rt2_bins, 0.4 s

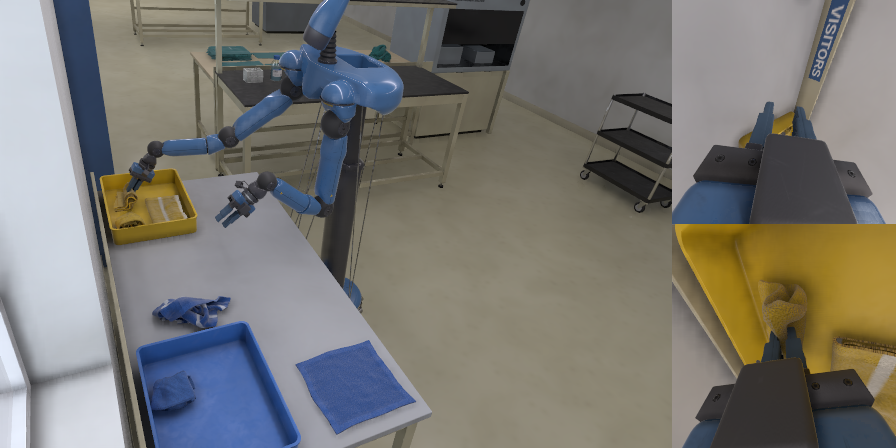R 797 -301 886, 55 1 -83, -83 0 -55, 11. L 537 257 1018, 77 0 -64, 64 0 77, 30. Base. Camera 950 1793 2045, -43 -73 -54, -89 44 11

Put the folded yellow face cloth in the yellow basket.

0 114 128 115 128 140 127 237 128 128 128 128 128 128 175 128 128 128
